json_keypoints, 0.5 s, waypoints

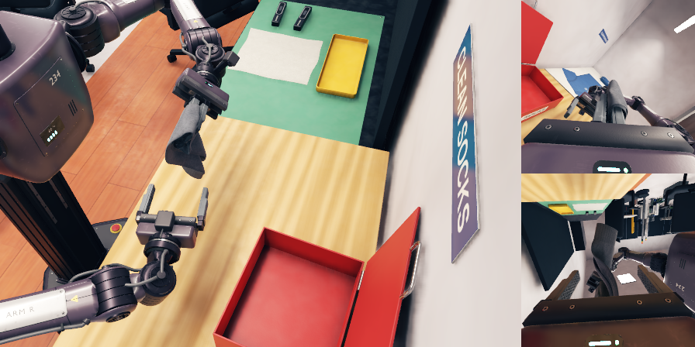R 437 -66 241, -20 98 0, -98 -20 -1, 106. L 457 12 373, 19 -98 0, -76 -14 64, 6. Base. Camera 755 -529 961, -18 61 -77, 96 28 0
{"right": {"points": [461.4, -183.6, 241.2, 498.9, -53.4, 241.2, 375.7, -78.7, 240.4]}, "left": {"points": [434.3, 129.9, 373.3, 446.7, 10.1, 381.4, 466.6, 13.9, 364.7]}, "base": [0.0, 0.0, 0.000]}

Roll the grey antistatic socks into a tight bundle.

{"right": {"points": [461.6, -183.3, 241.2, 498.9, -53.1, 241.0, 375.7, -78.5, 240.5]}, "left": {"points": [442.1, 122.5, 393.1, 457.2, 3.5, 403.3, 463.0, 4.3, 384.1]}, "base": [0.0, -0.1, 0.000]}
